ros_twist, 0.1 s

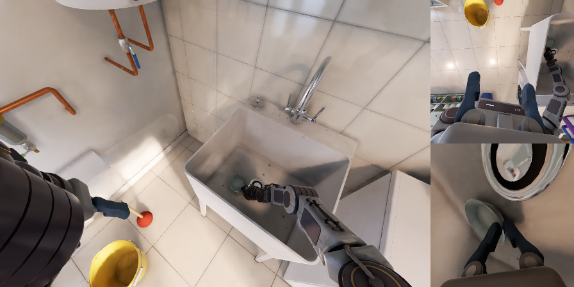R 416 -372 575, 59 3 -81, -81 -5 -59, 3. L 359 80 1218, 0 0 -100, 0 -100 0, 72. Base. Camera 220 -42 1488, 49 -33 -81, -57 -82 0

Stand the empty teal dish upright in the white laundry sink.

right_twist: {linear: {x: 0.000, y: 0.000, z: 0.000}, angular: {x: 0.00, y: 0.00, z: 0.00}}
right_gripper: {position: 0.000}
left_twist: {linear: {x: 0.000, y: 0.000, z: 0.000}, angular: {x: 0.00, y: 0.00, z: 0.00}}
left_gripper: {position: 0.072}
cmd_vel: {linear: {x: 0.000, y: 0.000}, angular: {z: 0.00}}
